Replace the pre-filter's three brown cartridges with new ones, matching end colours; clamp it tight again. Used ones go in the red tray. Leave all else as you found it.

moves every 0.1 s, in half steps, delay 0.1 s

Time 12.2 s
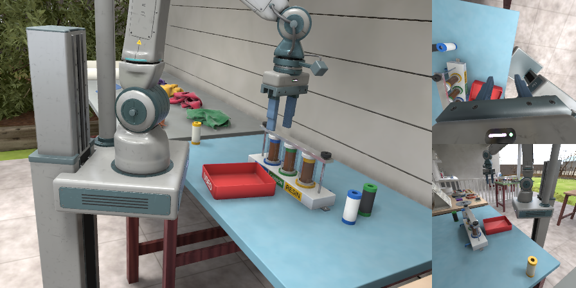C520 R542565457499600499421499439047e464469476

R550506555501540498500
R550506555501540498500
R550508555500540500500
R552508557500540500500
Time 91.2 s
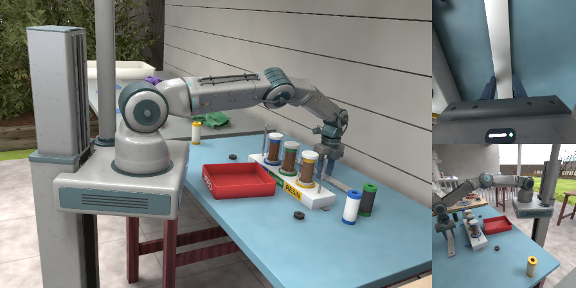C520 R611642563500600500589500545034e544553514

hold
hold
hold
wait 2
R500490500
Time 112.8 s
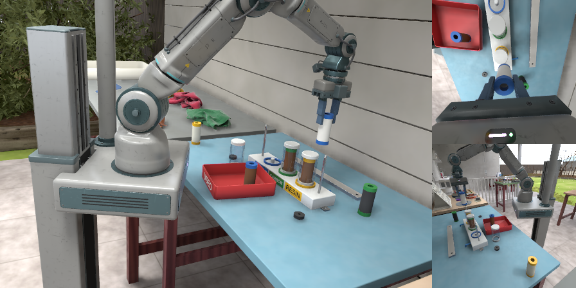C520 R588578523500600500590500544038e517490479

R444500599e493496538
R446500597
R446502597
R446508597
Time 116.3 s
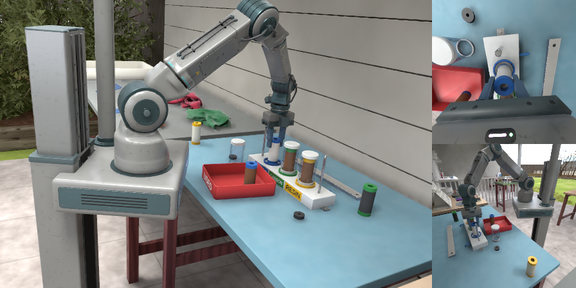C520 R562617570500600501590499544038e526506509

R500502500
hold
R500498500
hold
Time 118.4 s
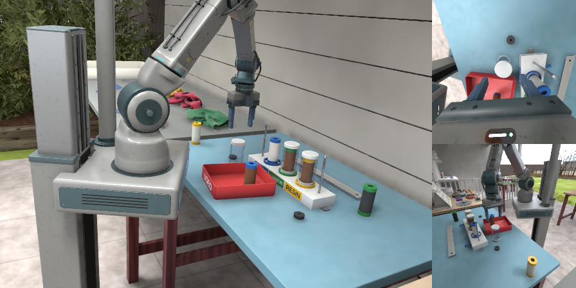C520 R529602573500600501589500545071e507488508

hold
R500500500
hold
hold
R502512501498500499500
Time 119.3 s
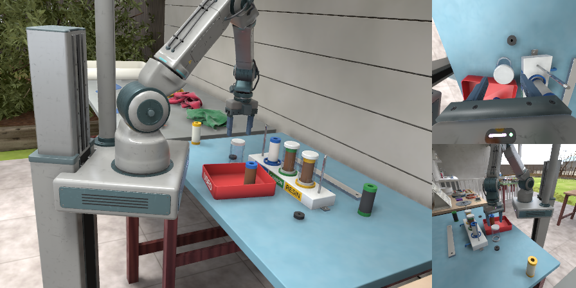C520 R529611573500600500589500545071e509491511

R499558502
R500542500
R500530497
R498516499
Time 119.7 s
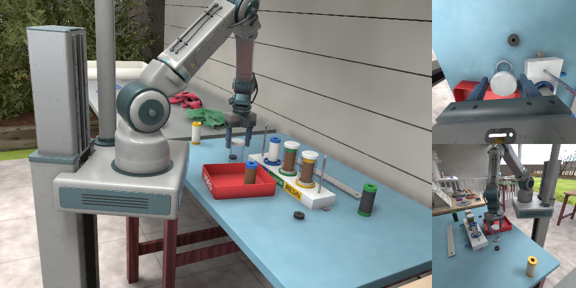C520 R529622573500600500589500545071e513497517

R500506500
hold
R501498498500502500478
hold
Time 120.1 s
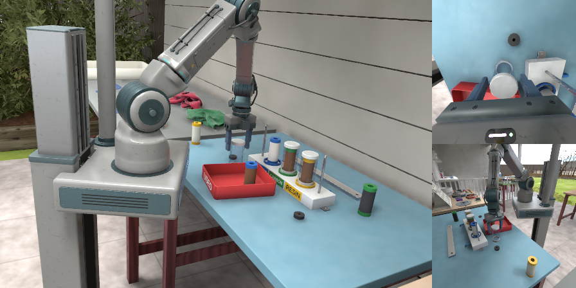C520 R529623573500600500589500545071e514498518

hold
R500500500
hold
R500500500500500500495
R500500500500500500504
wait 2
R500488500
R500474500
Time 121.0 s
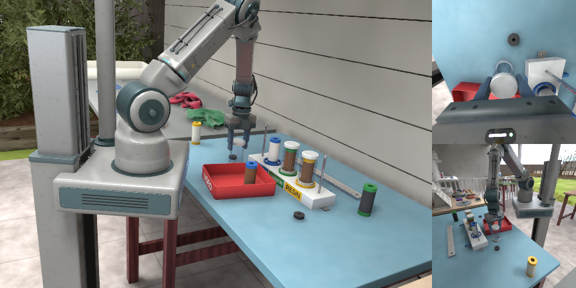C520 R529623573500600500590500544053e514498518

R501448498
R504426498
R510404500
R517396498
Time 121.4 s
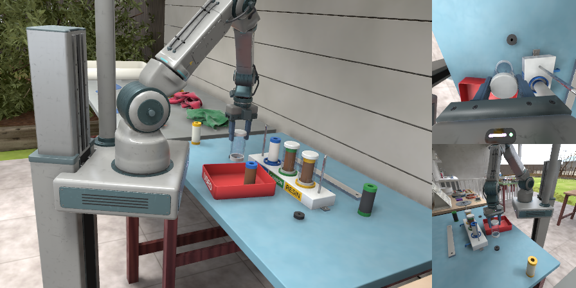C520 R529611573500600500590500544053e511493513

R530396498
R542400495e488478457
R561412495e502490466
R576428491
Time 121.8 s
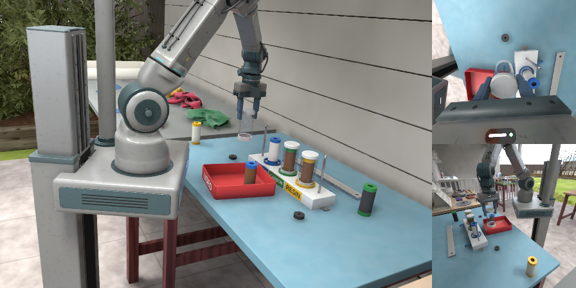C520 R536591573500600500590500544053e506486505

R591450491
R600472490
R593498489
R576514491
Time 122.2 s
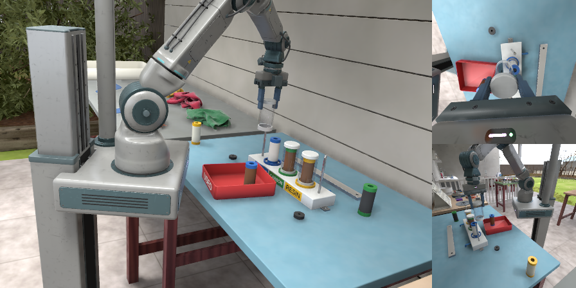C520 R556582570500600500590500544053e513490501

R545522495
R520522498
R504516498
R500506500
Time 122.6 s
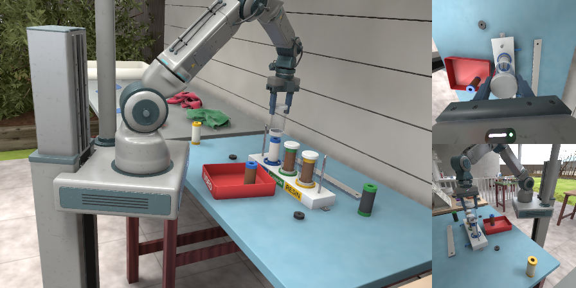C520 R562586570500600500590500544053e517494502

R500500500502498501500
hold
R498498499500500500500
R498506499
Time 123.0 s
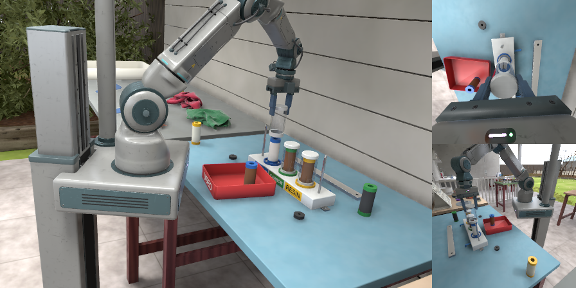C520 R563586570500600500589500545053e517494502

R498518499
R500538500
R500554500
R499564502
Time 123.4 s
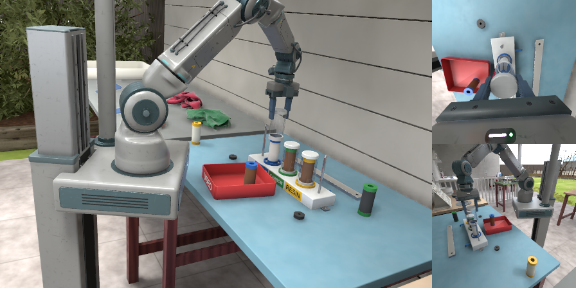C520 R562591569500600500590500544053e518495503

R498566499
R498566499
R500562500
R500552500
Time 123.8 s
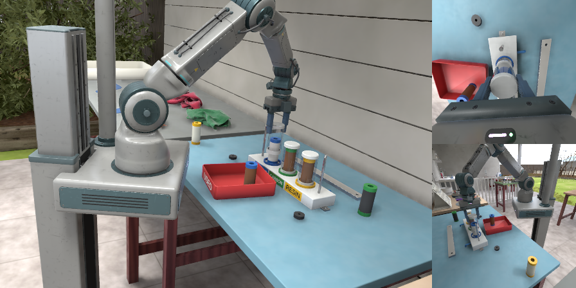C520 R562605570500600500590500544053e522500505

R500538500
R498526499
R500520500
R500516500
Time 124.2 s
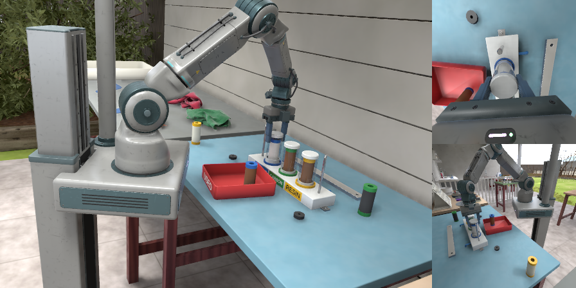C520 R562612570500600500590500544053e525504507

hold
hold
hold
R500500500
hold
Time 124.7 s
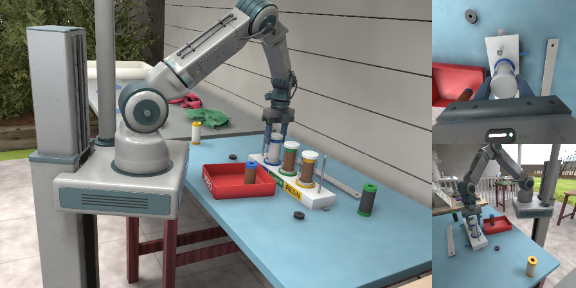C520 R562613570500600500590500544053e525504508

hold
hold
R500500500500500500517
hold
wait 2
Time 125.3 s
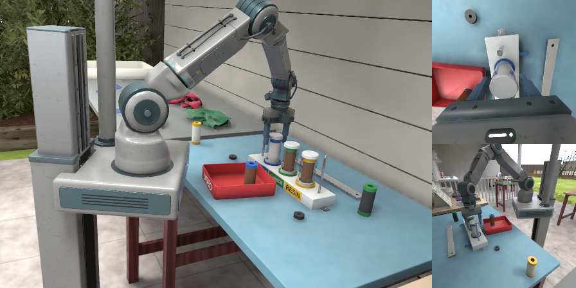C520 R562614570500600500590500544070e525504508

R501490498
R501478498
R501454498
R501436496
R507430485
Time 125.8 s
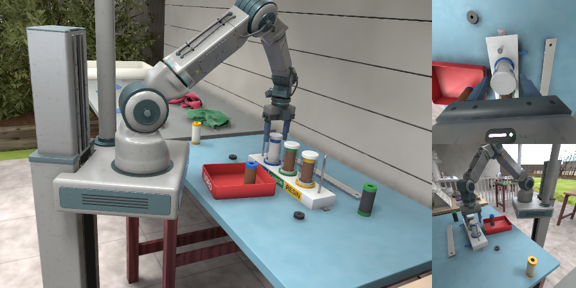C520 R562607570500600500590500544070e523501506

R515438468
R530458442
R538478423
R542502416502500501500
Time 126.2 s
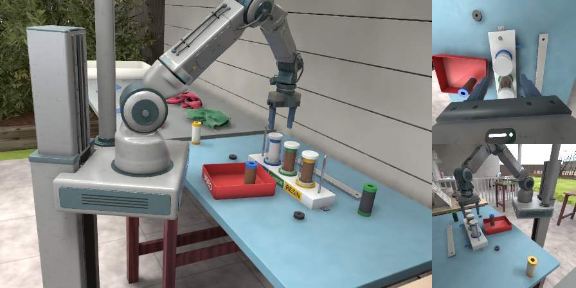C520 R566596561500600500590500544070e520496498

R539522426
R525546449
R514560473
R504562488
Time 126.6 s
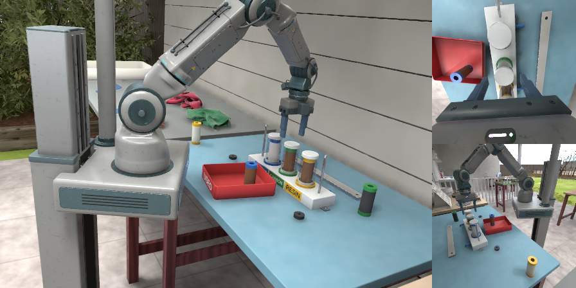C520 R573601549500600501590500544070e523496492

R501556496
R500542500
R499528502
R500514500
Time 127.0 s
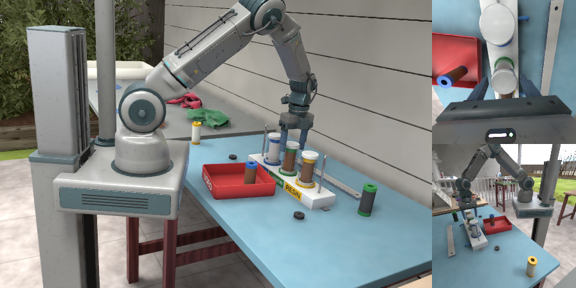C520 R573612547500600500590500545070e527501494

R500506500
hold
R500500500500500500479
hold
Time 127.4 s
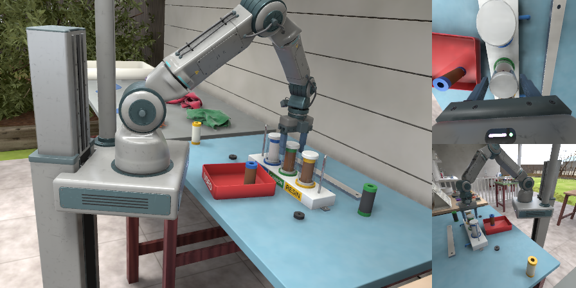C520 R573614548500600500590500545070e528502494

hold
hold
hold
R500498500500500500495
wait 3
R500488500
R500476500
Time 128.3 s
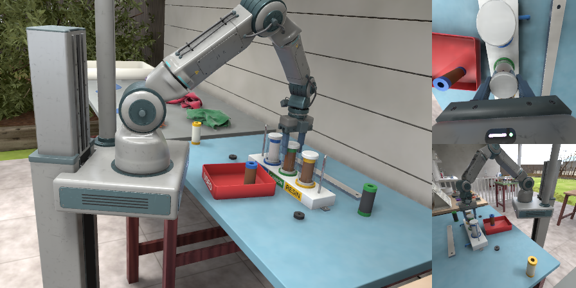C520 R573614548500600500590500545053e528502494

R500454500
R498438499
R500420500
R498412499
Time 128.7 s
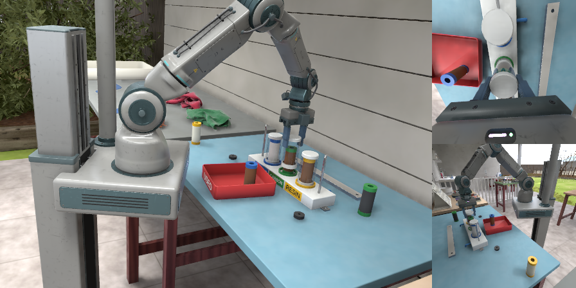C520 R574606548500600500590500544053e525498493

R501408498
R500408497
R495420483
R489438463
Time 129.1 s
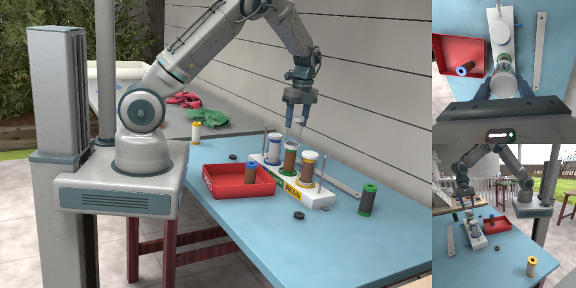C520 R573588547500600500590500545053e518491490

R481462431
R475484406
R471506392
R469522394
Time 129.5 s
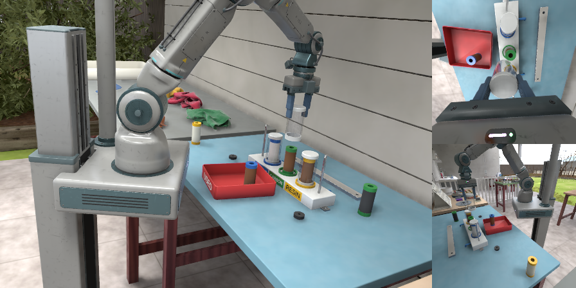C520 R570579535500600500590500545053e509484483

R472542401
R474560410
R480580425
R483592441
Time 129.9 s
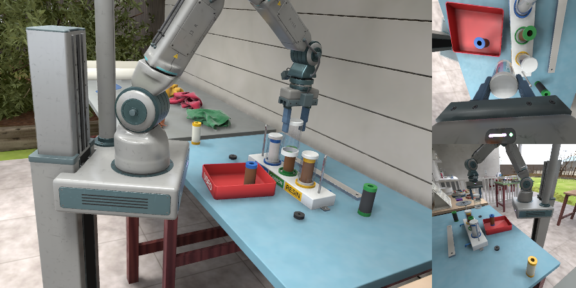C520 R564586515500600500590500545053e502480475

R488602457
R492606471
R494602485
R498592493
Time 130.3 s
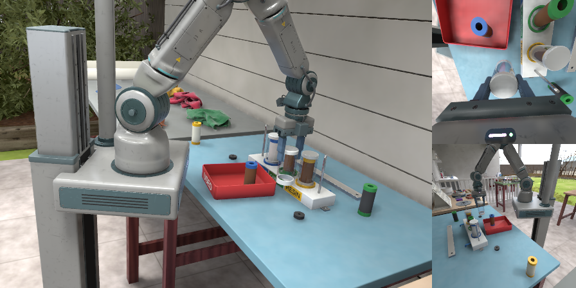C520 R562607505499600500590500545053e510485472

R497568498
R500544497
R501526498
R500518500
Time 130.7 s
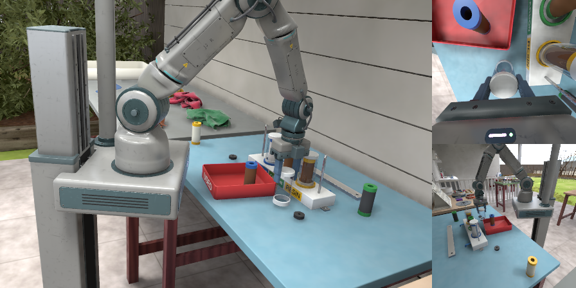C520 R561622504500600500589500545053e519492474

R500510500
R500504500500500500504
hold
hold
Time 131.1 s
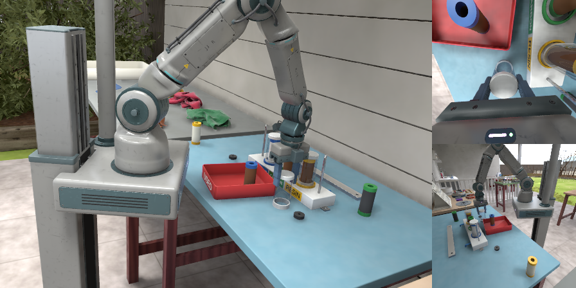C520 R561624504500600500589500545053e521493474

hold
hold
R500500500
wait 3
R500500500500500500517
hold
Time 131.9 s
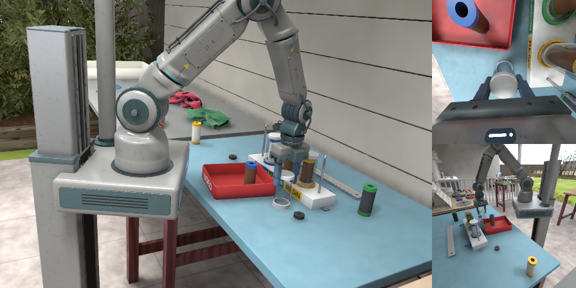C520 R561624504500600500589500545053e520493474

hold
hold
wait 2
R500488500
R500472500
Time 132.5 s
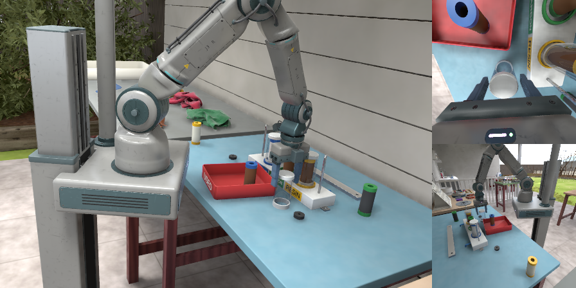C520 R561624504500600500589500545070e520493474

R500444500
R502420504500500500487
R507404521
R512402543
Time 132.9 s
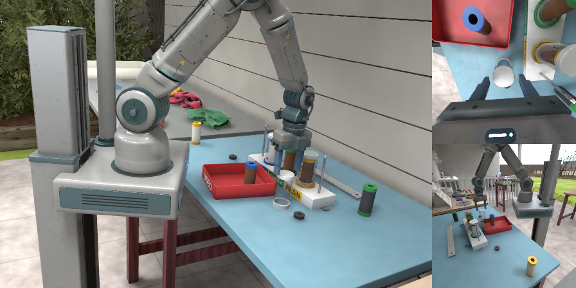C520 R562611505500600500589500545057e514488472

R520422572
R524446596
R528474609
R532492615
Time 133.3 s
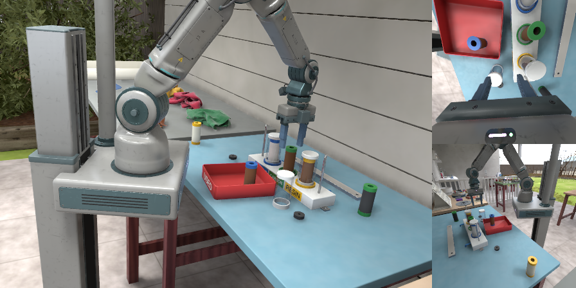C520 R566596523500600500590500545057e511485479

R530512613
R529528608
R522550584
R516566556
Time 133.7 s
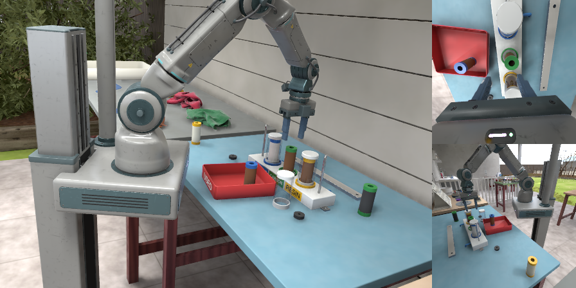C520 R572600543499600500590500545057e519492488

R509570527
R503566510
R500552500
R498536499
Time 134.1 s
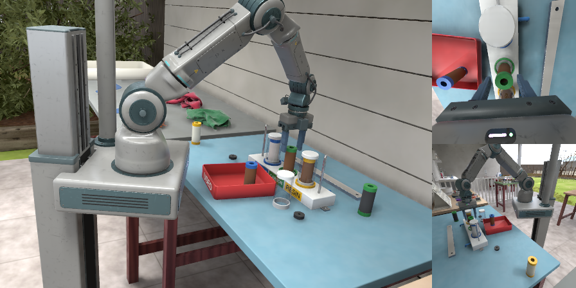C520 R573613548499600500590500544057e526501495

R500518500
R498506499
hold
R500500500500500500474
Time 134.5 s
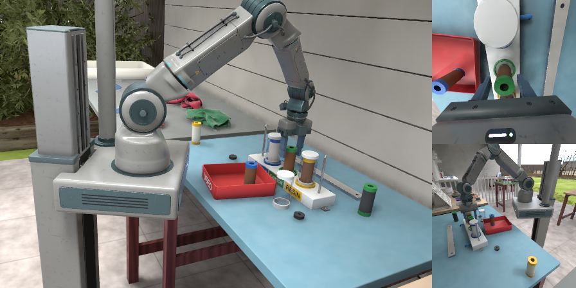C520 R573617548500600500590500545057e528503496

R500500500
hold
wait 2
R498500499500500500490
hold
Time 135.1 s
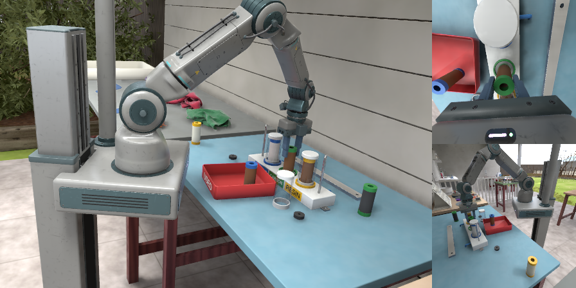C520 R573617548500600500589500545039e528503496

hold
R500492500
R500482500
R500472500
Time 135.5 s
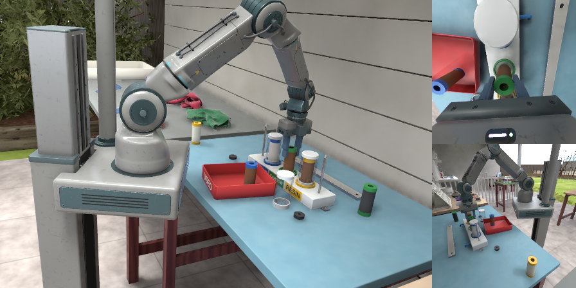C520 R573617548500600500589500545039e528503496

R498464499
R498458499
R498458499
R491462498
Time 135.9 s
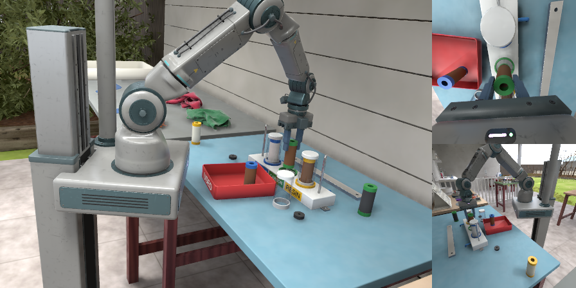C520 R573610548500600500589500545039e526500495

R480470497
R451478491
R423486487
R404490485
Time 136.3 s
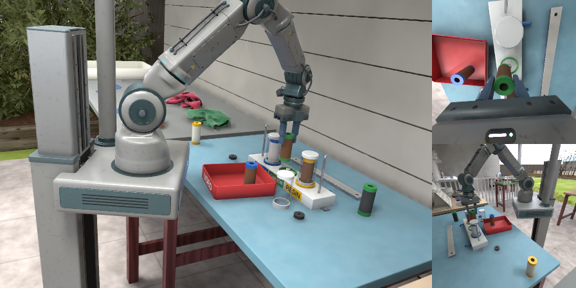C520 R564604546500600501590500545039e518492492

R396494483
R391502483499500502500
R393508484
R409518486
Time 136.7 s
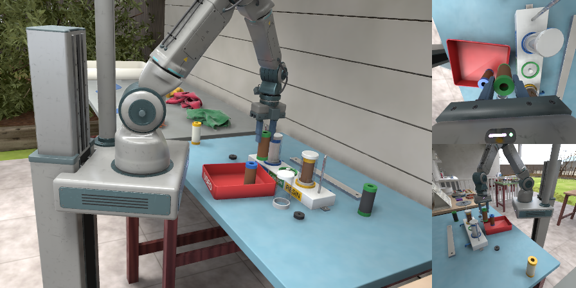C520 R543604543500600500589500545039e507484492

R430526488
R461530492
R484526498
R497516500
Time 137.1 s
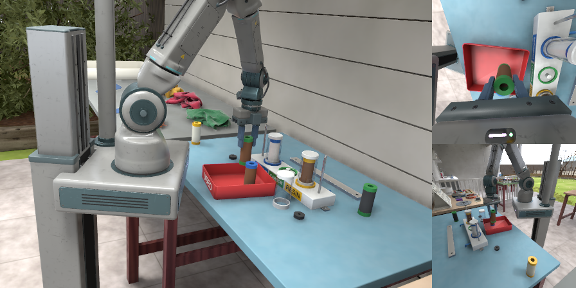C520 R533610542500600500590500545039e505483494

hold
hold
hold
hold
R500510500
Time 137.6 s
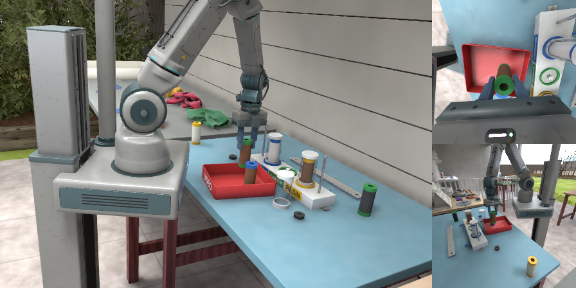C520 R533610542500600500589500545039e505483494

R500526500
R500546500
R501558498
R500554500
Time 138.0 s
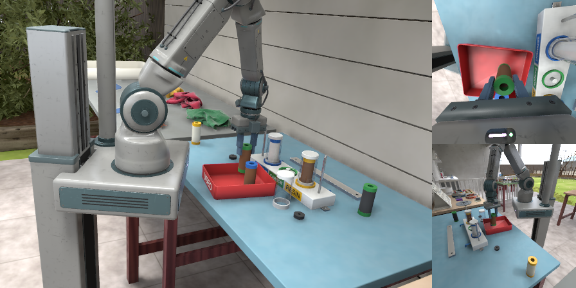C520 R533617542500600500589500545039e508486496

R500540500
R500526500
R500518500
R500510500
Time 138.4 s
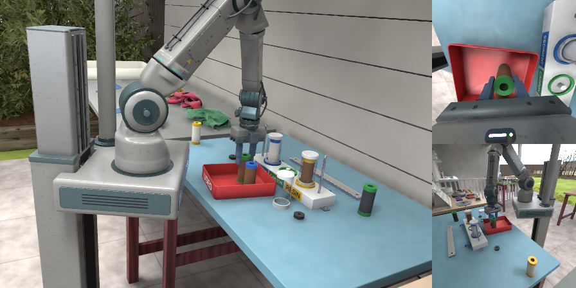C520 R533625542500600500589500545039e513490501

hold
hold
R500500500
hold
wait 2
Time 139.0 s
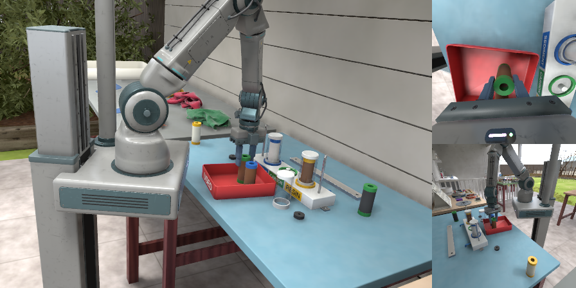C520 R533625542500600500589500545039e514491502

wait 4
R500500500500500500517
hold
hold
hold
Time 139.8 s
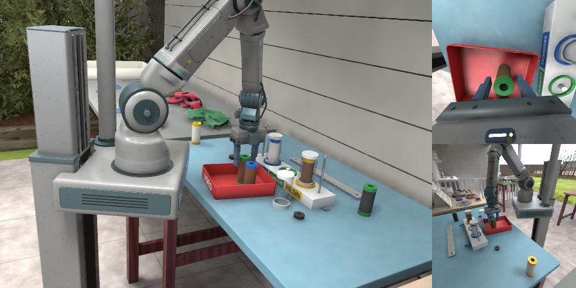C520 R533625542500600500589500545056e514491502

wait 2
R500488500
R500472500
R501446498
R504424495
R520406491
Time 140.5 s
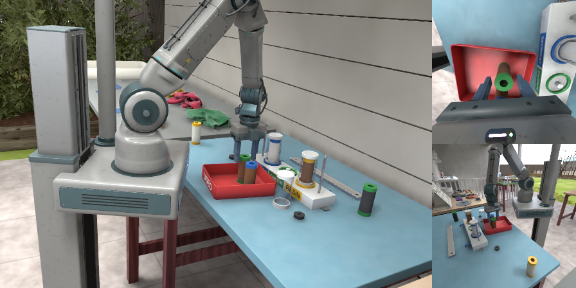C520 R533620542500600500589500545056e511488499

R539402483
R562414473
R580432464
R595452458
